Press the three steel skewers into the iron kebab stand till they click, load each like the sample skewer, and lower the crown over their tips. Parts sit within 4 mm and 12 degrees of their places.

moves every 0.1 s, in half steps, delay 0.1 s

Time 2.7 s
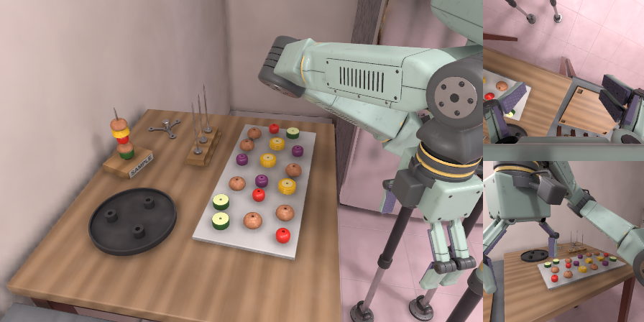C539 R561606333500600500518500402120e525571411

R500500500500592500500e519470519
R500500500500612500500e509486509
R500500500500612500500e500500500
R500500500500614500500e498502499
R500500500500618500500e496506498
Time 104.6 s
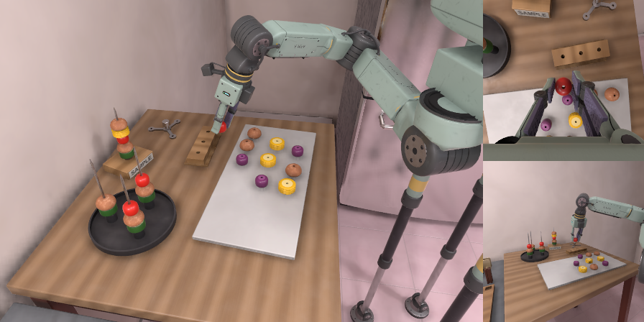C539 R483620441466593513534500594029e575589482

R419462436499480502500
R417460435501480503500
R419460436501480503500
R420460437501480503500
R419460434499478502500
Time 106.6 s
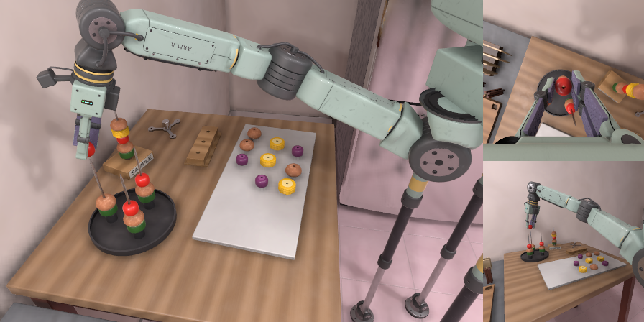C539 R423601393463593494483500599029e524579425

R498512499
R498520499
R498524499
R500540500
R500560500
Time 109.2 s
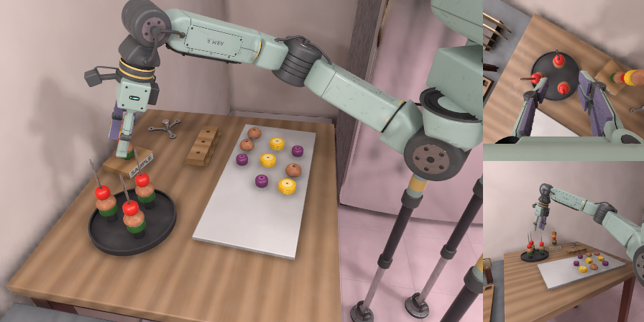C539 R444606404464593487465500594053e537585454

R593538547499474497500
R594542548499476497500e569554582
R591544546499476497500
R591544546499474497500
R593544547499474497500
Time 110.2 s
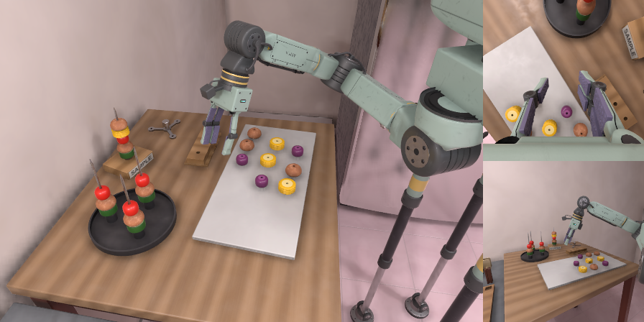C539 R491626428473593474429499570053e577610485

R593544547498476499500
R591544546498474499500
R589542545499474497500e590540510
R579536540499478497500e588514506
R563528531501484498500e573510503
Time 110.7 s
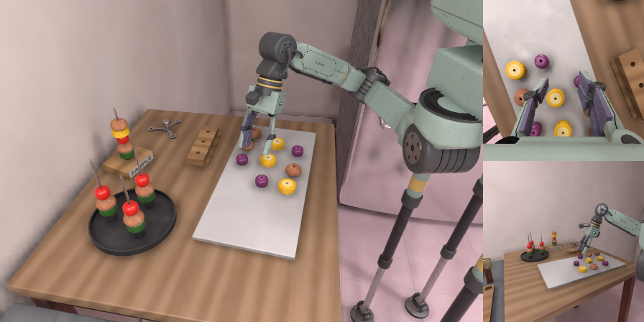C539 R514636439480592468416500554053e601621489

R538516518501490498500e543508500
hold
hold
hold
R498518499
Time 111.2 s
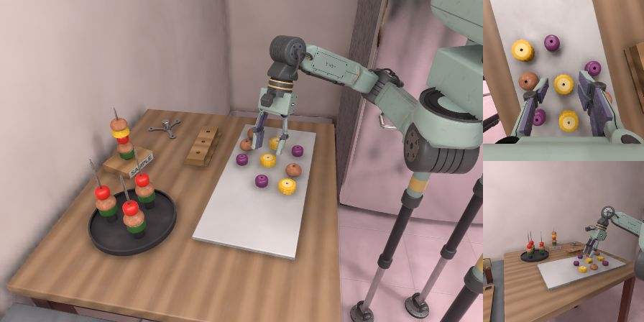C539 R519638442482593467413500550053e606622489

R497536501
R499546502
R499540502
R500524500
R500508500
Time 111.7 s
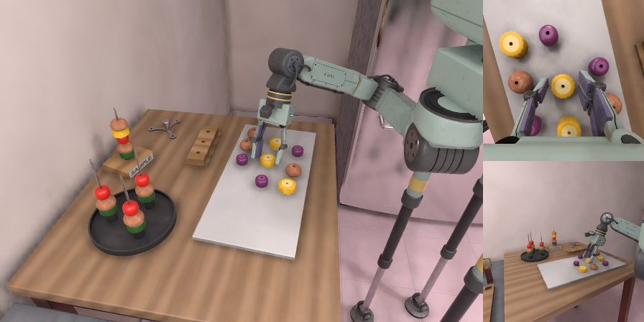C539 R519647442482593467413501550053e608628488

hold
R500500500500500500489
hold
hold
hold
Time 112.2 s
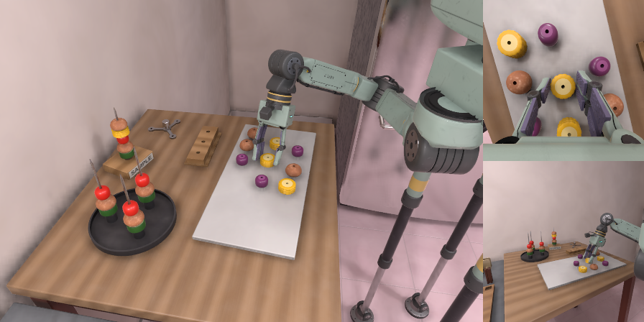C539 R519647442482593467413501550044e608628488

R500500500500500500497
hold
hold
R495472497
R486444492
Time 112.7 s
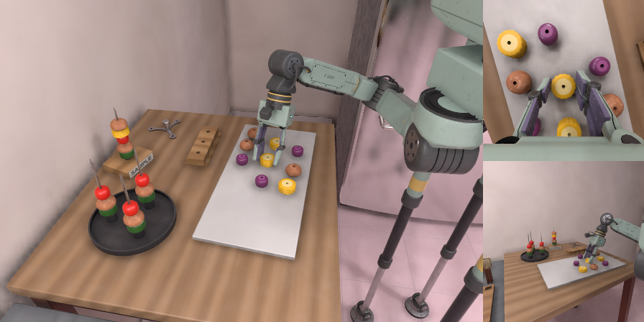C539 R519647442482593467413501550043e608628488

R459432478
R431434463
R413442456
R407446453
R406446452
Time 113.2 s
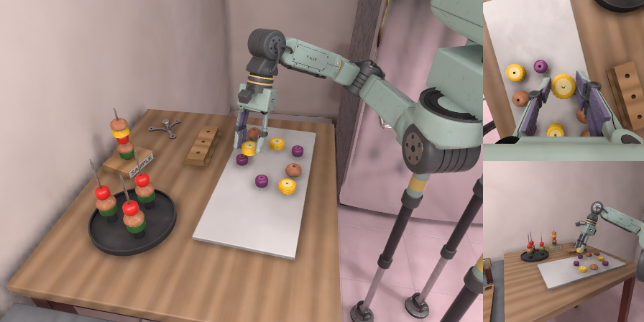C539 R501629433483593467413501550043e585612488

R406448452
R404446451
R407448453
R407448453
R407448453501502503500
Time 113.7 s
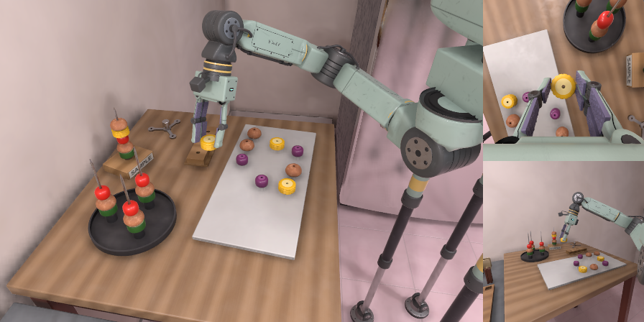C539 R480617422483593467413501550043e565601480

R404448451
R405448454
R406452455
R406456455
R415472459
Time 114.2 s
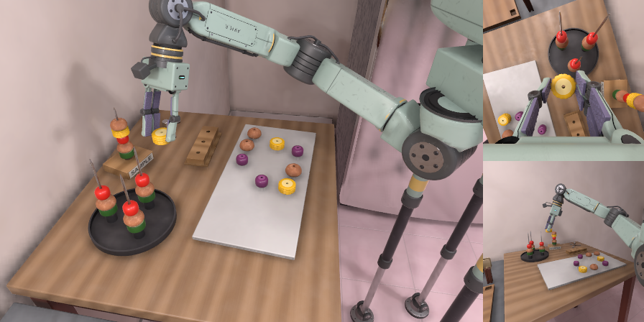C539 R453602408483593467413501550043e539586456

R429488467
R458500482
hold
hold
hold
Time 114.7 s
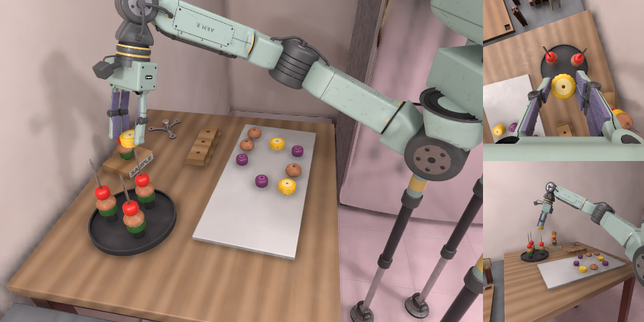C539 R443601403482593468414501550043e532584446

hold
hold
R500508500
R499514497
R499518497
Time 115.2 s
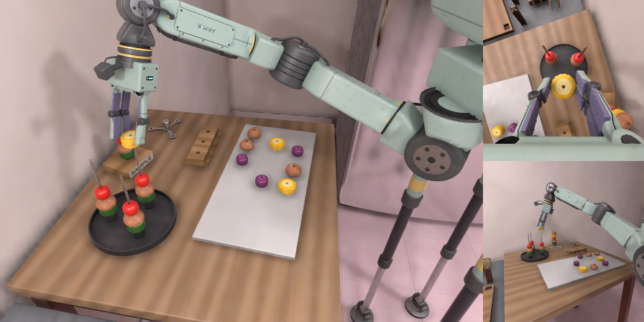C539 R443602403482593468414500550043e532585447

R500520500
R501528503
R500540500
R500562500
R500578500
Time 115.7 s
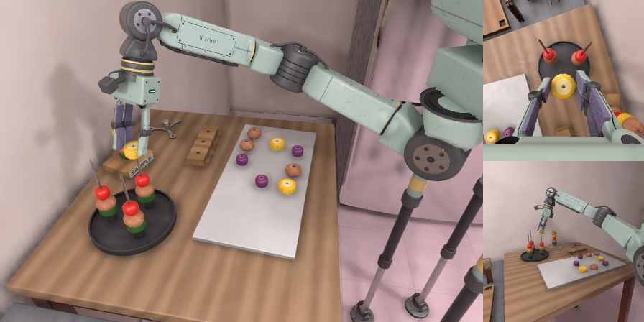C539 R443611403481593468414500550043e533590451

R500576500
R500556500500500500509
R500530500
hold
hold
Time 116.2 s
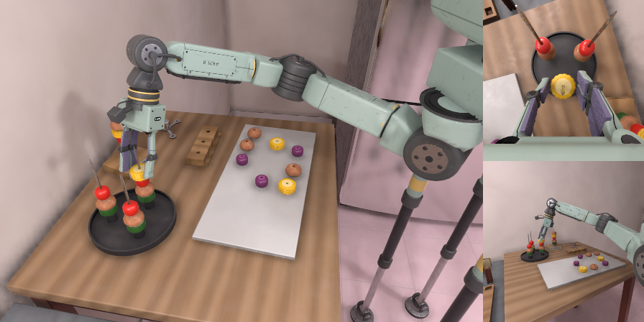C539 R443624403481593468414500550051e534597454

hold
hold
R506480510
R516466522
R539472541500498500500
R564496550498494499500
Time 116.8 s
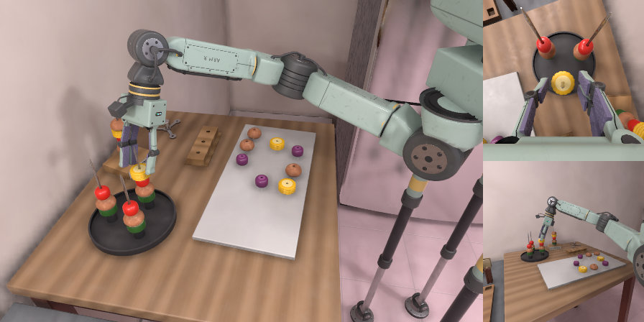C539 R445620405481593468414500551052e535595455

R589514541498492499500
R607522521500488500500
R613526506500486500500
R612528503499486497500
R612530503499484497500
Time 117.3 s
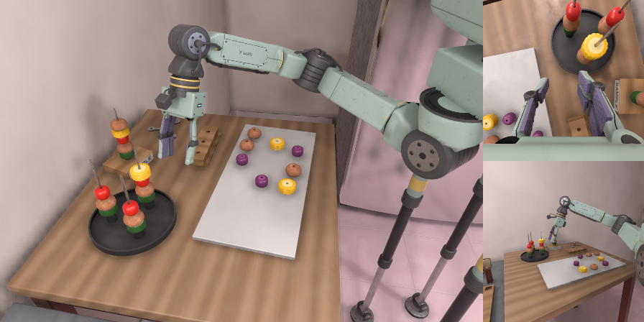C539 R467623413483593467410499544052e552600472

R614528502499484497500e569542544
R614528502499484497500
R613530501499486497500
R614530504499486497500
R612528503499484497500
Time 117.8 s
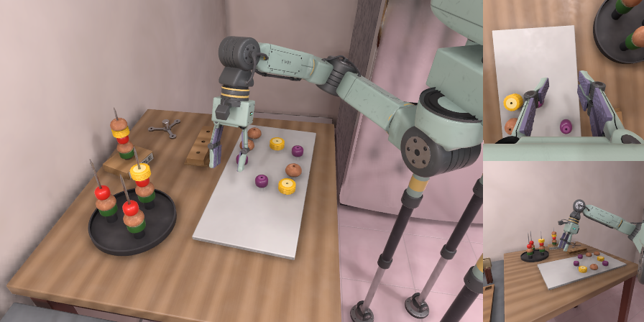C539 R498631414488593464405499531052e575612485

R614530502499484497500
R610528502499486497500
R598526503499486497500
R578520503500488500500
R543512500
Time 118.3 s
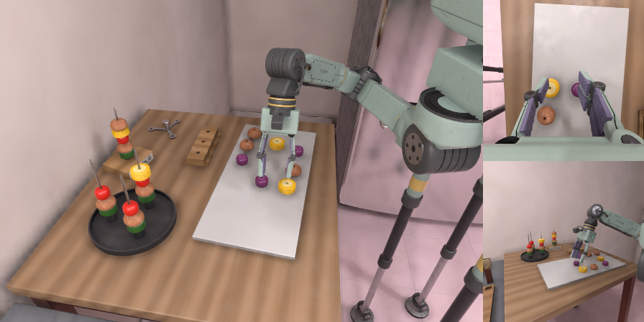C539 R525638414492593463402500520052e594621489

R519504499
R503500499
hold
R500504500
R499518502499500497500
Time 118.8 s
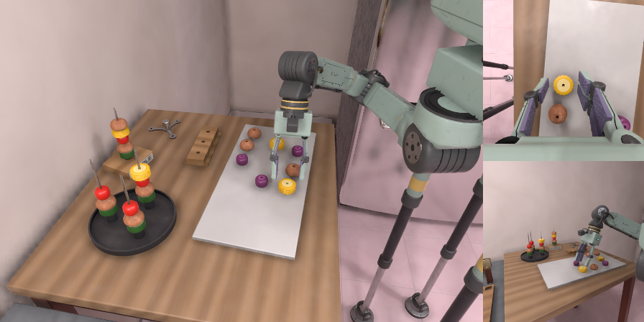C539 R529638414493593463402500518052e596622489

R499532502
R499540502501500498500
R500540500
R500526500
hold
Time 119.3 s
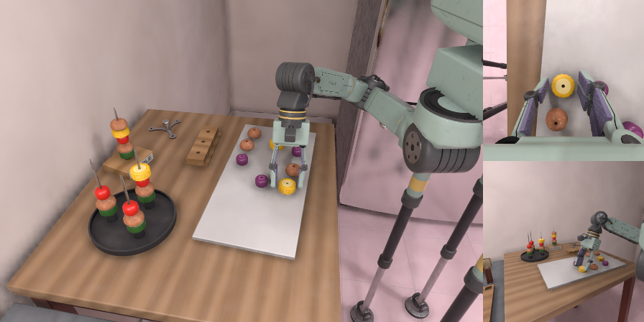C539 R529647415494593463402501518052e597628488

hold
R500500500500500500490
hold
hold
hold
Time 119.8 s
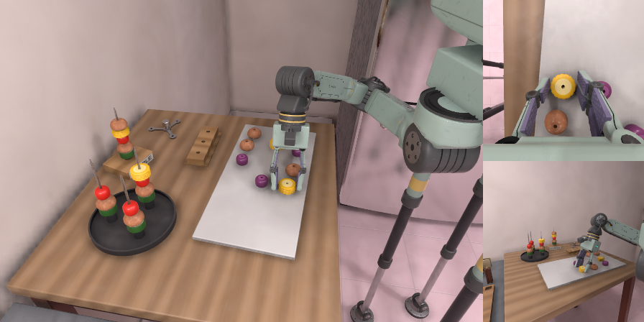C539 R529647415494593463402501518045e597628488

hold
R500500500500500500497
hold
R500500500500500500496
R500500500500500500508
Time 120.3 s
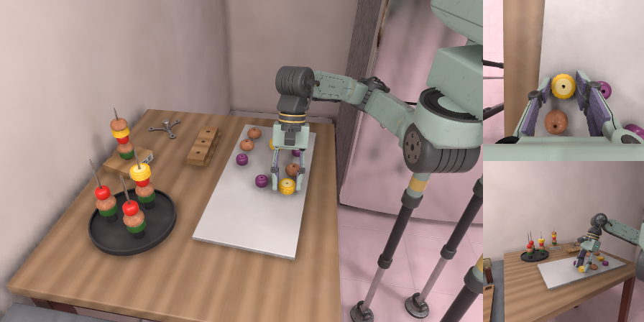C539 R529647415494593463402501518043e597628488

R498496499
R495472497
R487448495500504500500
R460436485500512500500
R433440473500520500500
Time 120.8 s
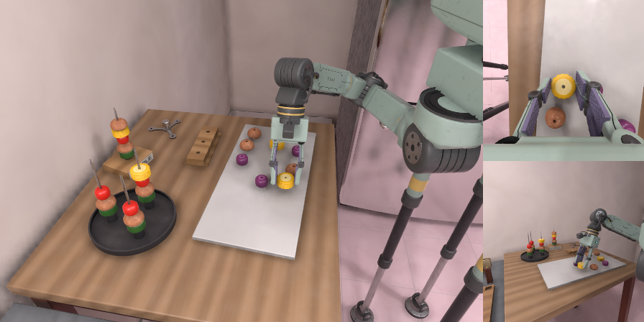C539 R525639413493593463402501521043e592621488

R411446464500524500500
R404450463499528502500
R403452462499530502500
R403454462501530503500
R401456461501528503500
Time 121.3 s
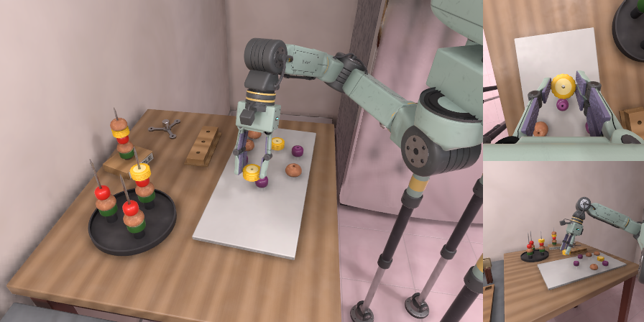C539 R501626404485593466410502544043e570604483

R403456464499528502500
R402454463499530502500
R402454463501530503500
R404456463501528503500
R402454463501528503500
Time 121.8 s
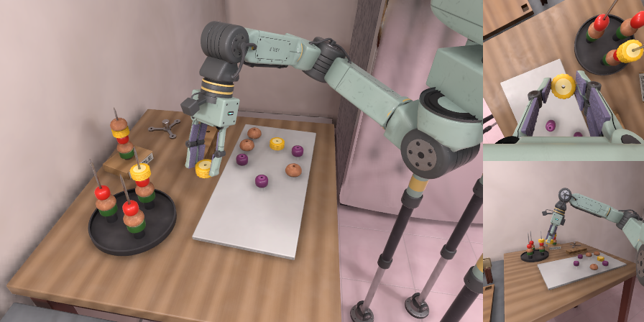C539 R479615395478593471422501562043e555593473

R402454463501530503500
R402456463501530503500
R399458464501530503500
R402462466500528500500
R412476469501526503500
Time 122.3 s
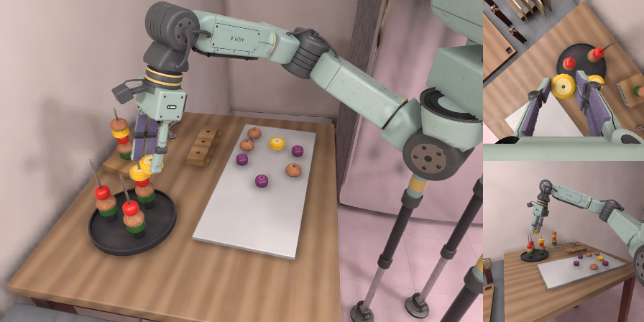C539 R454604385472593477440501580043e539581454

R430492474501522503500
R457500486501514503500
hold
R496502503
hold
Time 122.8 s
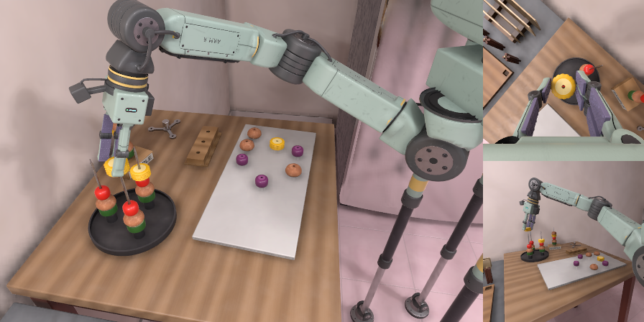C539 R442601381468593481450501587043e531577440

hold
R500508500
R502512501
R502518501
R500520500
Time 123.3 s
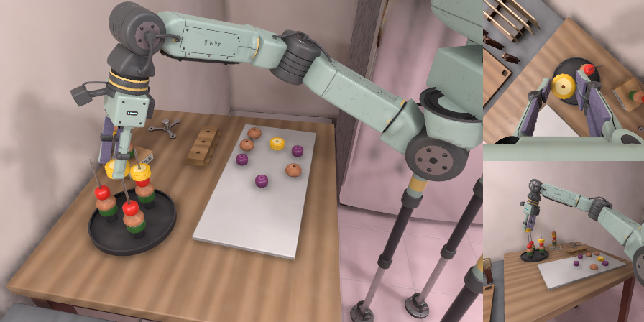C539 R442603381468593481450501587043e531578440

R500528500
R500538500
R499560502
R499578502
R500576500
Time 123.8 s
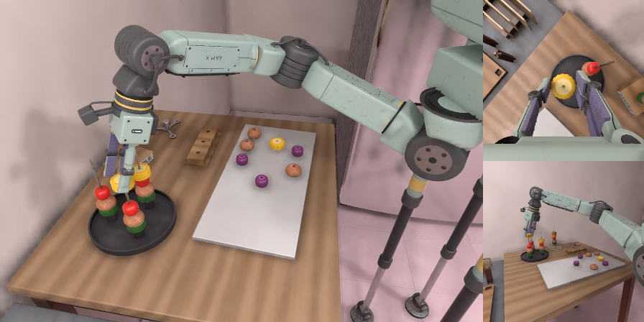C539 R442616381468593481450501587043e531584444

R500558500500500500510
R500530500500500500509
hold
hold
hold
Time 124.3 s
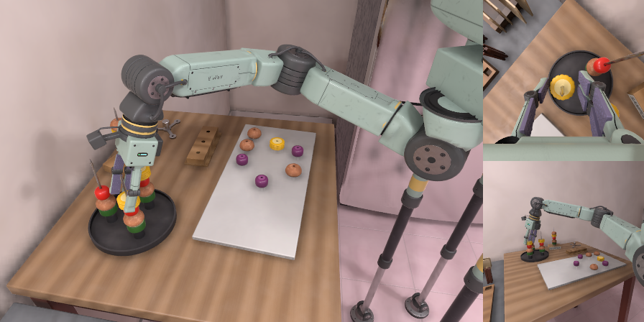C539 R442624381468593481450501587052e531588446

R500500500
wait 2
R502476501
R509452505
R529452518
R552472535500498500500
R571492554500490500500
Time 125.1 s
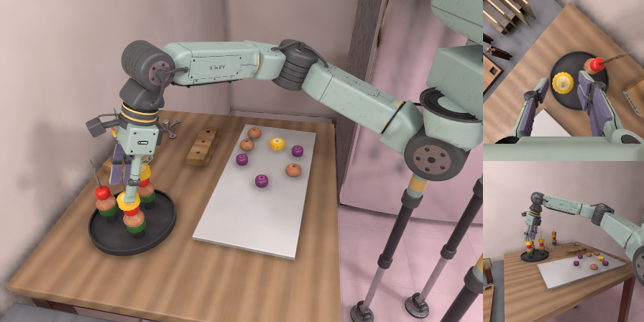C539 R444617382468593481450500587052e533584447

R578506567500480500500
R580518575500472500500
R578524578500470500500
R578526578499468497500
R578526575499468497500e567548561
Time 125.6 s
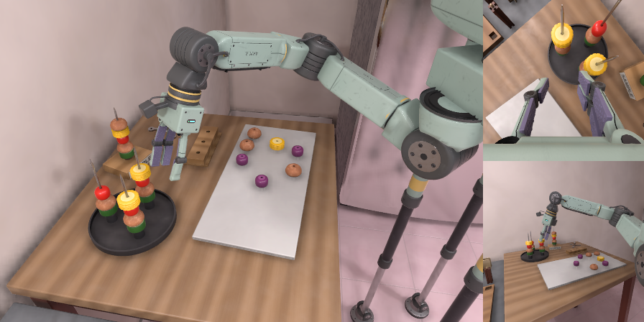C539 R466619401471592475434499575052e553591471

R578526575499468497500e570550556
R579528581501468498500e576548552
R579526581501468498500e577546546
R578526578501468498500
R577526577499468497500
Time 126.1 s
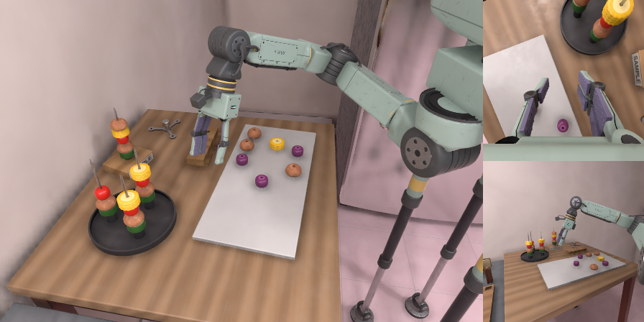C539 R484625418478593469418500557052e569600482

R578526578499468497500
R578526578500468500500
R580526579500468500500
R578526578501468498500e583512515
R577528577501468498500
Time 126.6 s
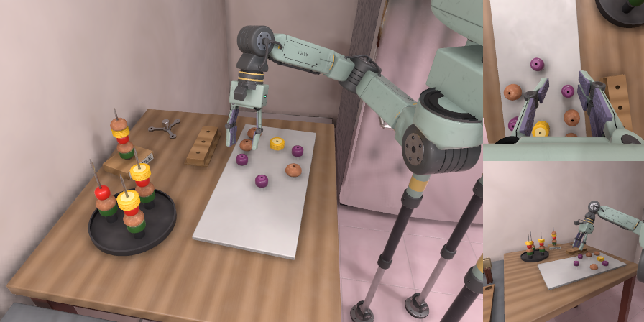C539 R504631438487592464405499532052e589612488

R578526578501468498500
R577526577499468497500e592460502
R564522566501474498500e585432498
R554516556501480498500e565438494
R530510529500488500500e530476495
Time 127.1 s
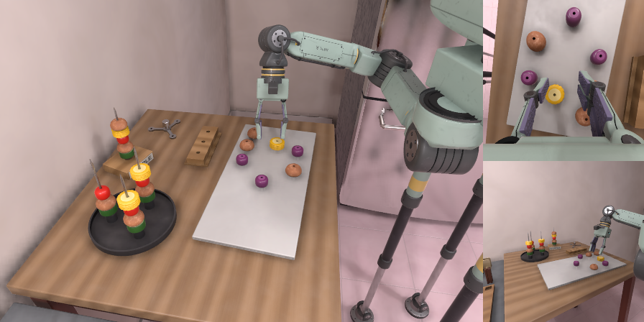C539 R525638458498593462400500504052e613605489

hold
hold
hold
R498516499501500498500
R498532499
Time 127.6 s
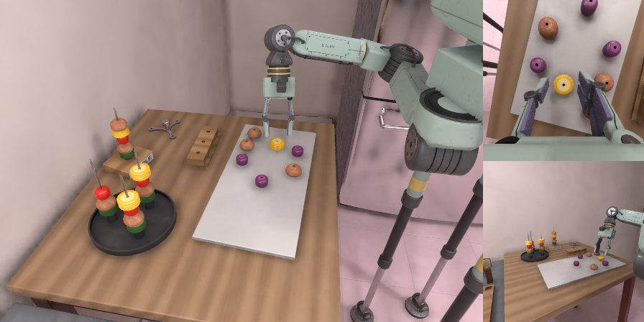C539 R527639461500593462400500501052e615604489

R498542499
R500540500
R500526500
hold
hold
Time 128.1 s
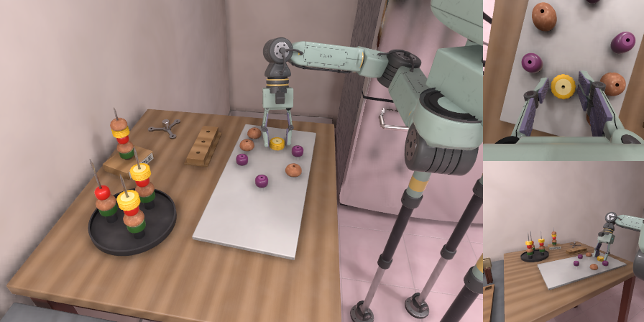C539 R527647461500593462400501501052e615608489

R500498500500500500490
hold
R500500500
hold
R500500500500500500497
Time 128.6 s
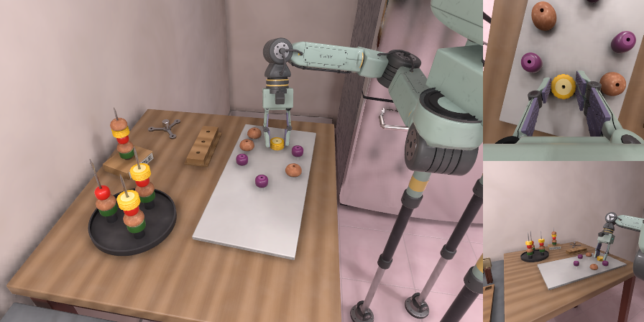C539 R527647461500593462400501501043e615608489

hold
hold
R496472495500502500496
R485446490500506500509
R458436473500516500500
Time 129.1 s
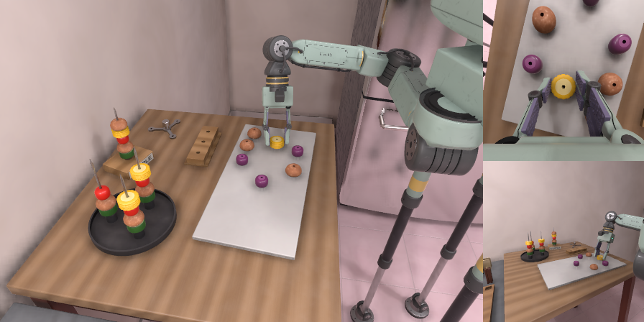C539 R526644460500593462400501502043e615607489

R431442454500526500500
R415450443500532500500
R409454440500534500500
R406454438499536502500e428448486
R408456439501536503500
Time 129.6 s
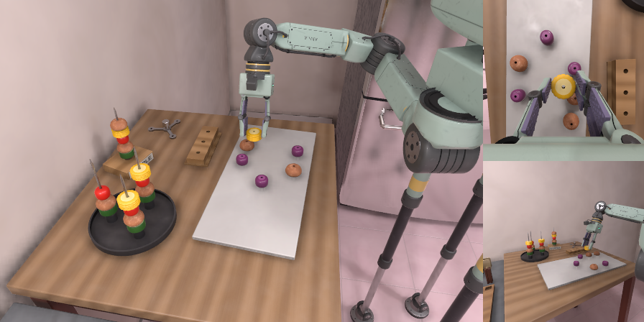C539 R505629446491593464404502529043e596593488

R409456440501536503500
R407454437501536503500
R408456439499536502500
R408454439499536502500
R408456439499536502500e418472458
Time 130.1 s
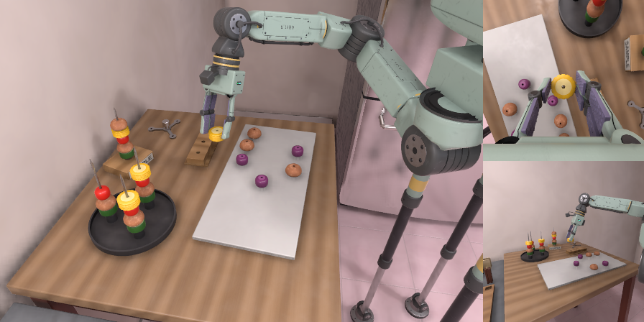C539 R481617431480593469418501557043e576580479

R408456439501538503500e415480455
R407456441502538501500e409494449
R407454441502538501500e404498442
R408456439501536503500e406498434
R407460441501536503500e411494425
